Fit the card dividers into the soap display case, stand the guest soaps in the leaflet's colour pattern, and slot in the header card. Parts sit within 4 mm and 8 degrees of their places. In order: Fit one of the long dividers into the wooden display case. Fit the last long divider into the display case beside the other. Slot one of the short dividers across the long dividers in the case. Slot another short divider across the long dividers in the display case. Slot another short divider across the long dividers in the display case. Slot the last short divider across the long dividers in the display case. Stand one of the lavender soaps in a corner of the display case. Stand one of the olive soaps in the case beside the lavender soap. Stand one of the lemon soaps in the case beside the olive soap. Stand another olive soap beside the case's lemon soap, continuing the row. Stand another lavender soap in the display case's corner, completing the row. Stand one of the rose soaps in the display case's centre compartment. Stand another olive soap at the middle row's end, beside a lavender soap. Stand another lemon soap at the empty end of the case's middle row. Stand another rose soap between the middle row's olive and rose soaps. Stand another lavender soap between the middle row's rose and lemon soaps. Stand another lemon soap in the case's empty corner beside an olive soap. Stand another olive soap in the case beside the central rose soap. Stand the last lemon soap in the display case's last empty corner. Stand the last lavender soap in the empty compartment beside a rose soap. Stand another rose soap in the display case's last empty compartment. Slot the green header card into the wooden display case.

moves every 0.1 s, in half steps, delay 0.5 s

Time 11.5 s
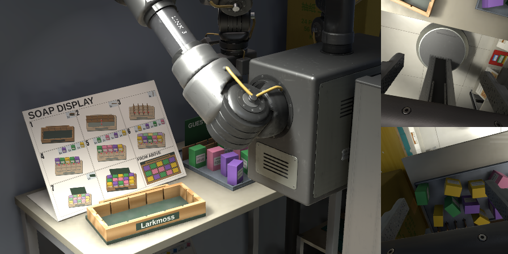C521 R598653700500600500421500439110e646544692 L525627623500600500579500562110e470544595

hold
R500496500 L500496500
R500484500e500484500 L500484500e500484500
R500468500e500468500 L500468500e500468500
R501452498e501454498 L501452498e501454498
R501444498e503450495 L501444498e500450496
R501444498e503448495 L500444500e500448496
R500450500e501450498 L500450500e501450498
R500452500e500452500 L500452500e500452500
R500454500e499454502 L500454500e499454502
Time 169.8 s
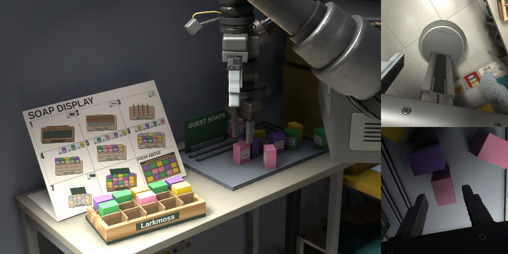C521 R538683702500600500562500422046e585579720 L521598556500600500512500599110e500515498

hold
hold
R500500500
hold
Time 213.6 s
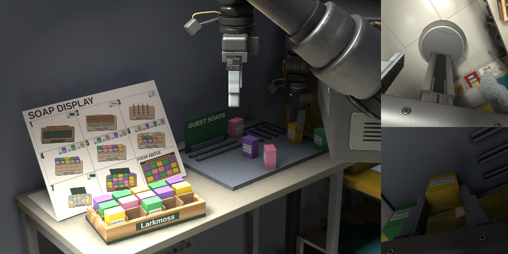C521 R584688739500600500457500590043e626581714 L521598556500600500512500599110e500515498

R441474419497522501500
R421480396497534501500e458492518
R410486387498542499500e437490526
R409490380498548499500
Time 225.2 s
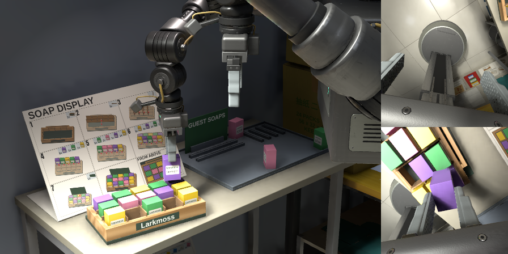C521 R483666631500600500481500598029e514572681 L521598556500600500512500599110e500515498

R477514474
hold
hold
hold
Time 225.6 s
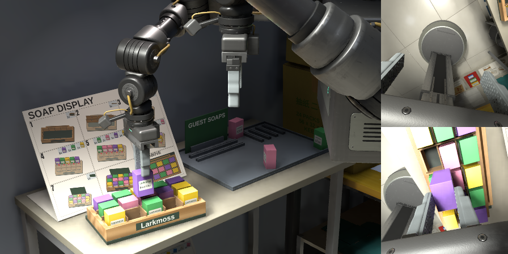C521 R467666609501600500455500589029e501571657 L521598556500600500512500599110e500515498

hold
R502504496
R502512496
R504534497501500498500
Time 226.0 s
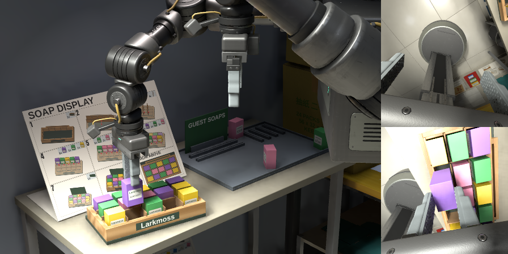C521 R462668604500600500453500588029e498573646 L521598556500600500512500599110e500515498

R502552501
R502560501
R500556500
R500542500
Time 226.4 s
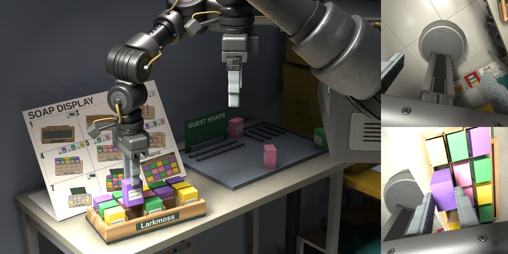C521 R463668604500600500453500588029e498573647 L521598556500600500512500599110e500515498

R500530500
R500516500
hold
hold
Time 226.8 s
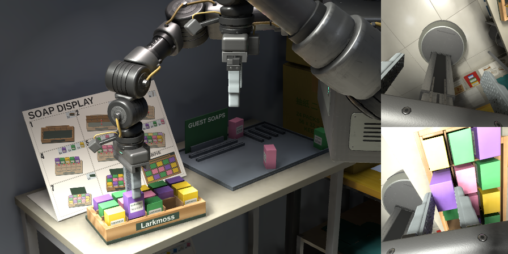C521 R463678604501600500453500588029e498579645 L521598556500600500512500599110e500515498

R500498500500500500529
hold
hold
R502500501
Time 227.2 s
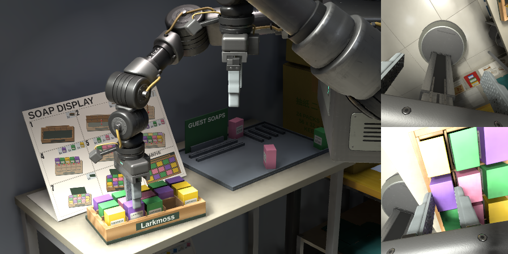C521 R463683603501600500453500588029e498584643 L521598556500600500512500599110e500515498

R502498501
R508490506
R519482516
R545478541500504500500
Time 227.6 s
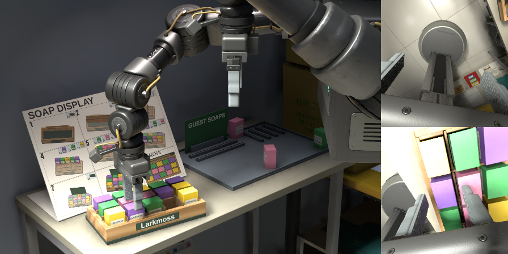C521 R463683603501600500453500588056e498584643 L521598556500600500512500599110e500515498

R571480565500506500500
R594486586500510500500e539480618
R606492599500514500500
R612496604498516499500
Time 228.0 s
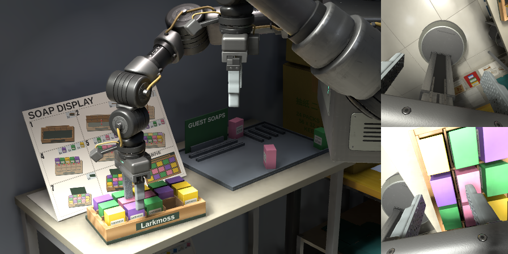C521 R464682604501600500453500588058e498584644 L521598556500600500512500599110e500515498

R612500604498516499500
R612500601499514497500
R614502605501514498500
R615500603501516498500e599494609
